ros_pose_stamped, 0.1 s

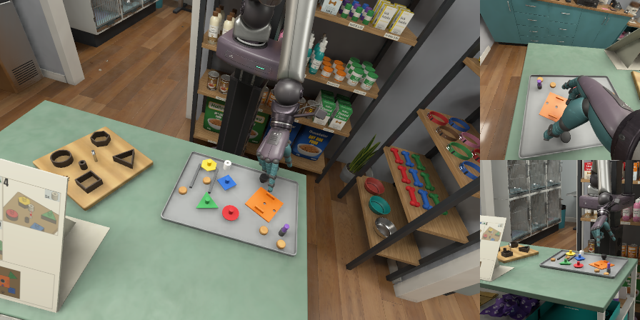R 503 301 122, 3 43 -90, 97 -23 -8, 72, tips 15 -12 123, 15 106 124, 6 44 75, -10 40 67, -21 39 59. Base. Camera 997 253 633, -69 -11 -72, -36 91 21
pose: {position: {x: 0.5028, y: 0.3010, z: 0.1219}, orientation: {x: -0.772, y: -0.597, z: -0.146, w: 0.164}}
gripper: {position: 0.0721}
thumb: {thumb_x: 0.0151, thumb_y: -0.0123, thumb_z: 0.1230}
index: {index_x: 0.0153, index_y: 0.1056, index_z: 0.1237}
middle: {middle_x: 0.0057, middle_y: 0.0440, middle_z: 0.0747}
ring: {ring_x: -0.0096, ring_y: 0.0399, ring_z: 0.0665}
little: {little_x: -0.0214, little_y: 0.0387, little_z: 0.0595}
base: {forward: 0.0000, left: 0.0000, turn_left: 0.000}

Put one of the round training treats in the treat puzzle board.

pose: {position: {x: 0.5229, y: 0.2872, z: 0.1384}, orientation: {x: -0.833, y: -0.466, z: -0.253, w: 0.157}}
gripper: {position: 0.0718}
thumb: {thumb_x: 0.0149, thumb_y: -0.0120, thumb_z: 0.1231}
index: {index_x: 0.0156, index_y: 0.1057, index_z: 0.1242}
middle: {middle_x: 0.0057, middle_y: 0.0440, middle_z: 0.0746}
ring: {ring_x: -0.0096, ring_y: 0.0399, ring_z: 0.0671}
little: {little_x: -0.0215, little_y: 0.0385, little_z: 0.0593}
base: {forward: 0.0000, left: 0.0001, turn_left: 0.000}
